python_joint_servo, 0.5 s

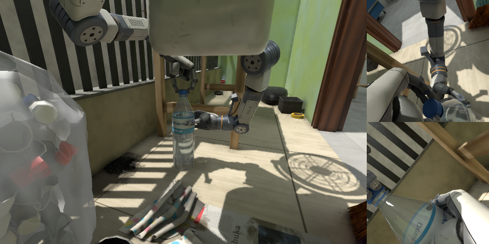R joints -37 -2 32 56 144 -83 -63, 155 -219 209, 68 74 0, 74 -68 0, 77, tips 15 1 125, 21 93 126, 4 94 125, -12 93 122, -27 93 108. L joints 53 -19 -89 78 84 -75 -58, 152 -219 325, 0 1 -100, 87 48 0, 26, tips 15 -24 124, 24 -64 125, 7 -65 125, -10 -43 56, -22 -42 51. Torso joints 55. Camera -92 381 427, 36 -87 -33, -93 -38 -1
right.servo_j([-0.653, -0.031, 0.564, 0.978, 2.510, -1.441, -1.099])
right.gripper.move(0.077)
right.move_thumb(0.015, 0.001, 0.125)
right.move_index(0.021, 0.093, 0.126)
right.move_middle(0.004, 0.094, 0.125)
right.move_ring(-0.012, 0.093, 0.122)
right.move_little(-0.027, 0.093, 0.108)
left.servo_j([0.932, -0.336, -1.549, 1.368, 1.470, -1.313, -1.013])
left.gripper.move(0.026)
left.move_thumb(0.015, -0.024, 0.124)
left.move_index(0.024, -0.064, 0.125)
left.move_middle(0.007, -0.065, 0.125)
left.move_ring(-0.010, -0.043, 0.056)
left.move_little(-0.022, -0.042, 0.051)
torso.move(0.055)

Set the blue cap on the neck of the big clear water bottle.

right.servo_j([-0.652, -0.030, 0.563, 0.978, 2.510, -1.441, -1.098])
right.gripper.move(0.062)
right.move_thumb(0.014, 0.016, 0.126)
right.move_index(0.021, 0.087, 0.127)
right.move_middle(0.004, 0.092, 0.125)
right.move_ring(-0.012, 0.090, 0.122)
right.move_little(-0.027, 0.092, 0.108)
left.servo_j([0.934, -0.337, -1.550, 1.371, 1.468, -1.313, -1.008])
left.gripper.move(0.030)
left.move_thumb(0.015, -0.021, 0.124)
left.move_index(0.024, -0.068, 0.125)
left.move_middle(0.007, -0.068, 0.125)
left.move_ring(-0.011, -0.043, 0.056)
